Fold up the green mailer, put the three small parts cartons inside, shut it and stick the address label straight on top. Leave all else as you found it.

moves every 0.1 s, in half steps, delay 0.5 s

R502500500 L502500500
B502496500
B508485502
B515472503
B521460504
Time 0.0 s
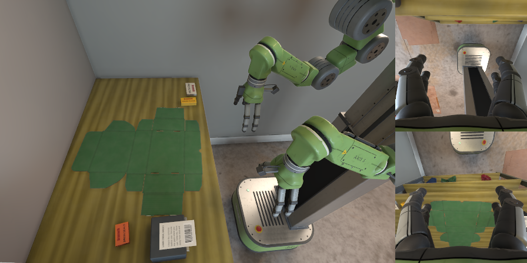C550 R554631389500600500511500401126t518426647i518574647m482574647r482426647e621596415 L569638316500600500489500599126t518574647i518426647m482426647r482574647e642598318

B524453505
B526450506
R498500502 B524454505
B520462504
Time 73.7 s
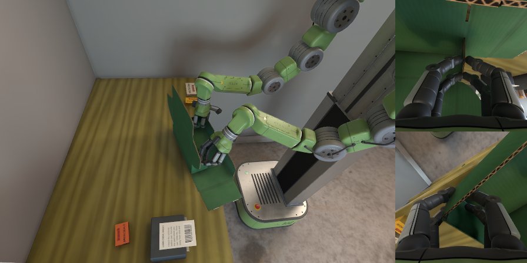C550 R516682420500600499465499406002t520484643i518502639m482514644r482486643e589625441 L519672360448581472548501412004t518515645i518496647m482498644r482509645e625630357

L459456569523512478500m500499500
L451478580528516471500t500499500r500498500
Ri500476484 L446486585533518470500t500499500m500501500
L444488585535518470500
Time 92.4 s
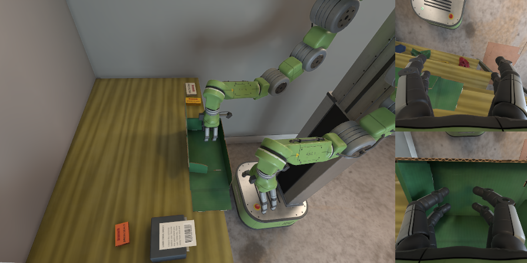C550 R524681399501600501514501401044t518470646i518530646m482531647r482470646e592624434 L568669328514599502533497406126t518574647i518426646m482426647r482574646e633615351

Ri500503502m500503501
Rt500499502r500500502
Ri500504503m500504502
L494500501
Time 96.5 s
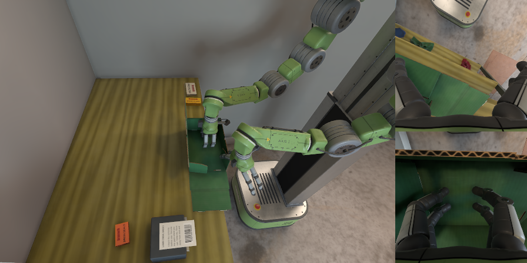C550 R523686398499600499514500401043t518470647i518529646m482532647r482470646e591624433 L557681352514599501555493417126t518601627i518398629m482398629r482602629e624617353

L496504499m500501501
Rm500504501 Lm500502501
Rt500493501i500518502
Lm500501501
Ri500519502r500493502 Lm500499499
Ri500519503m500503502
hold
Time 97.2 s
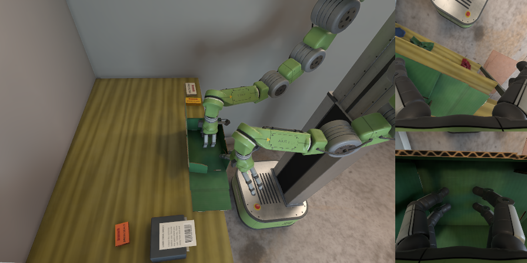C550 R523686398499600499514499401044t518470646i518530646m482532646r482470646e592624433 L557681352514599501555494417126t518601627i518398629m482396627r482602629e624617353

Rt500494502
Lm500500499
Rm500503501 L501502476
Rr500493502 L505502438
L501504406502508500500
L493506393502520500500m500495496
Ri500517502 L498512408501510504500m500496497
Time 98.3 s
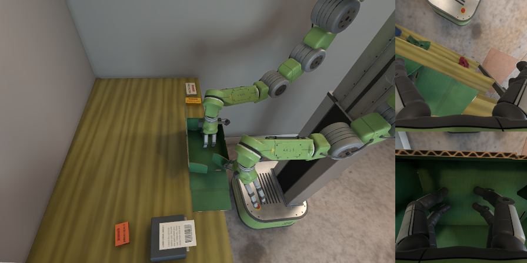C550 R523686398499600499514499401046t519469647i518531647m482531647r482470647e591624433 L557682335513599502550495413126t518601627i518398629m482401631r482602629e623618350

R496502501500500500500 L496502501500500500500
hold
R492506498t500501500i500507501m500499500r500498501
Rt501504499i500491499r500504499
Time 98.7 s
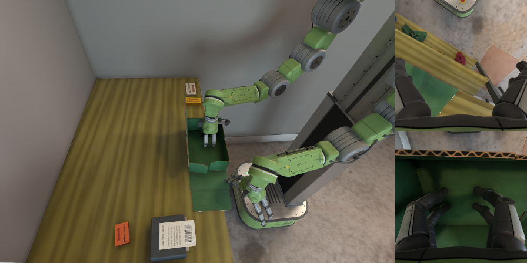C550 R523686398499600499514499401047t518469647i518531647m482531647r482469647e591624433 L565688326499600503568502427126t518601627i518398629m482399629r482602629e636622352

Ri500487499m500498500r500505499
Ri500485498r500507499
Ri500486498r500505499
Ri500488498r500504499
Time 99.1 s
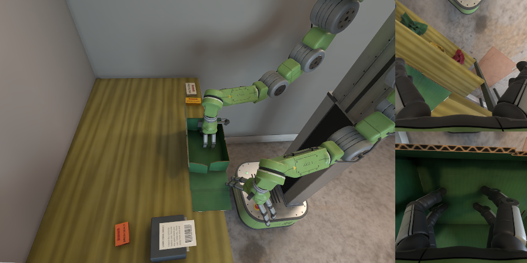C550 R522686397499600499515499401064t518465648i518545649m482532647r482464648e591624433 L564689326500600503568502427126t518601627i518398629m482399629r482602629e636623352

hold
Ri500499500r500503500e500498500 Le498518500
Ri500503501r500501500e500496500 Le498530500
Ri500504501r500499500
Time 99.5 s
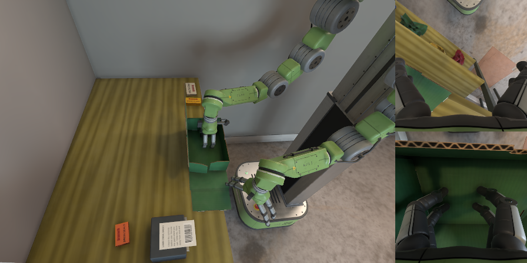C550 R522686398499600499514499401048t518469647i518533647m482531647r482468647e591624433 L564689326499600503568502427126t518601627i518398629m482399629r482602629e636622352

hold
Rt500501500
Ri500503500 L502500500
hold
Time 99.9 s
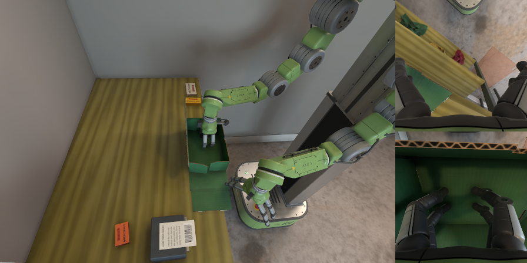C550 R522686398499600499515499401042t519469646i518528646m482531647r482471646e591624433 L564689326500600503568502427126t518601627i518398629m482399629r482602629e636626352

hold
R505508505500502498500 L514508501500488502500
R505514507500504498500 L527514499499478506500
R506520509500506498500i500501501m500499500 L531516498496474507500
R508526510502506498500r500499501 L529516500496472507500
R508530512502506498500m500498500r500498501 L527518499499472506500
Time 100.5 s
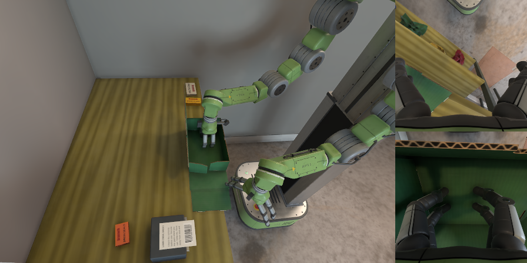C550 R522686398499600499515499401045t519470646i518531646m482531647r482470646e591624433 L564689326499600503568502427126t518601627i518398629m482399629r482602629e636626352

R507536514502506498500 L523524498498476508500
Rt500499501i500500501m500497500 L504556499497484514500
Rr500497501 L482584500498494522500
Rm500496500r500496502 L458574498497500526500
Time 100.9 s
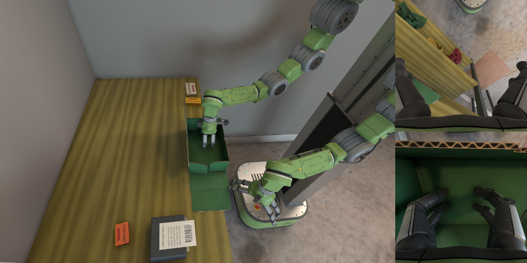C550 R522686398499600499513499401045t518470646i518531646m482532646r482471646e591623433 L570692325494600501580505441126t518601627i518398629m482399629r482602629e644627355

Ri500499502 L444546495497502524500
Rt500498502m500495500r500495502 L458520498497500516500
hold
Ri500499502r500494502
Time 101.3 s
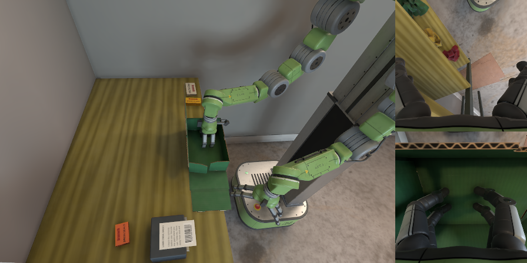C550 R522686398499600499512499401045t518471646i518532646m482532646r482472646e591624433 L571703325484599499586513451126t518601627i518398629m482399629r482602629e649629358

R510538512500504498500t501497502i500498502
Rt501497501r500493501
Rm500501500
Rt501496501i500498501m500502500r500492501
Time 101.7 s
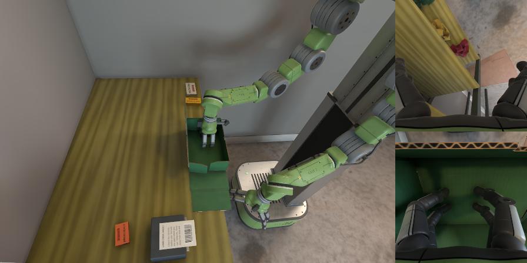C550 R522686398499600499511500401045t518471646i518532646m482529646r482472646e591623433 L564709324473596497584522451126t518601627i518398629m482399629r482602629e648631357

Rm500503500
hold
Rr500492502
L497500504
Rr500492502
Rr500491502
hold
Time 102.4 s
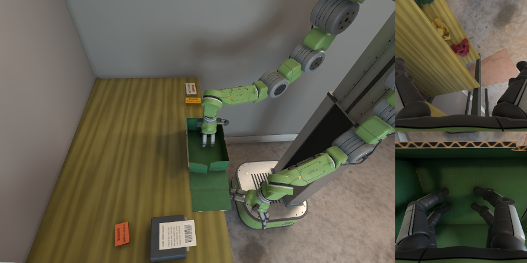C550 R522686398500600499511499401045t518470646i518531646m482530646r482471646e591623433 L564709324473596497584523451126t518601627i518398629m482399629r482602629e648631357

L498486500
L497460495
Rr500490502 L497444495500500498500
L498440498501500494500
Rt502496501 L497440504500502490500m500498499
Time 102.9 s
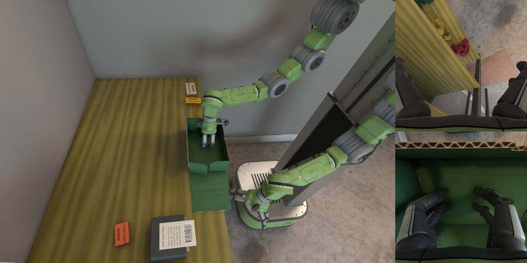C550 R522686398499600499511499401045t518470646i518531646m482530646r482471646e591623433 L564709324473596497584523451126t518601627i518398629m482399629r482602629e648631357

L494438507501504486500m500498498e482492490
L492436509501508484500m500497498e472494486
Rr500489502 L488434510499512484500i500499499
Rt500497502i500498502 L482434507499524484500i500497497
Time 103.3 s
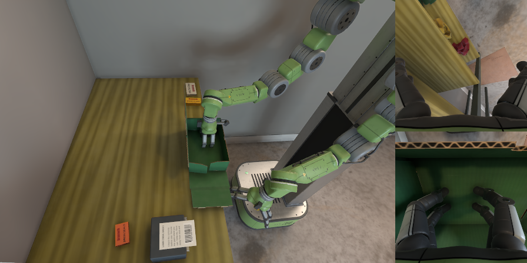C550 R522686398499600499511499401045t518470646i518531646m482530646r482471646e591623433 L564699323474597498584521451126t518601627i518398629m482399630r482602629e649629358

Rt500498502 L473432501498542481500m500501500
L462432505498554481500t500499501i500498498m500503502r500498501
L453434521500562482500t500495503i500503502m500508506r500493505
Rt500498501 L445444530501566486500t500492506i500508506m500512509r500488509
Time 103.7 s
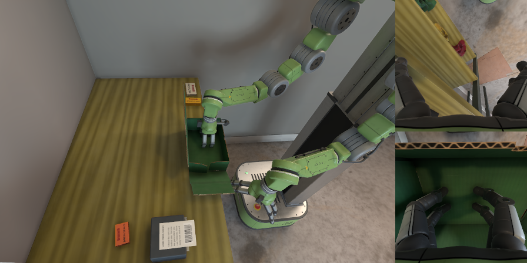C550 R522686398499600499511499401046t519469646i518530646m482530646r482470646e591623433 L564685324484599498583512446126t518601627i518401632m482396628r482602629e644627355

Ri500499501 L442460525500568492500t500489507i500516510m500516510r500483511
Rr500492502 L441474521500570498500t500491506r500487508
L438482522502570500500t500489507i500517507m500515506r500483507
Rt499499501 L440480525500556500500t500499502i500497497m500494495r500503497
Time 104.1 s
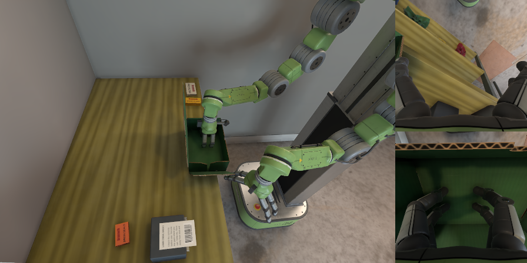C550 R522686398499600499511500401046t519469647i518530647m482530646r482468647e591623433 L558671326497600499558501419126t518600628i518401631m482401631r482600630e631622350

Rr500493502 L441472527500532500500m500489493
L442466523500504500500t500503500i500493497m500491496r500507497
Rt499499500 L443464521500480502500t500501500i500501501m500500501r500499501
R507538514500502498500 L456472516500474502500t500496502i500510505m500510505r500490505
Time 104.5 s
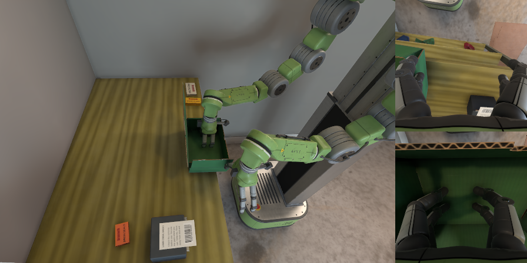C550 R522686398499600500511500401046t519469647i518530647m482530646r482468647e591623433 L546664330500600500510500401126t518588636i518417641m482420642r482583641e618619348

Rr500493502 L478488510t500498502i500500501m500499500r500499501
Lr500502499
Rr500494502 L498502502500498500500i500493497
Li500495497
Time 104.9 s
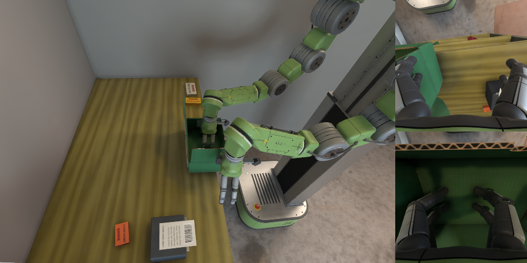C550 R522686398499600500510500401046t519469647i518531647m482530646r482468647e591623433 L534657335500600500503500400126t518589637i518413638m482414639r482587638e606614348

Ri500498501 Li500496497
Rt499500501 L496498509t500494503i500504502m500504503r500496503
L495490524r500496503
L494488529t500493504i500505503m500506504r500496503
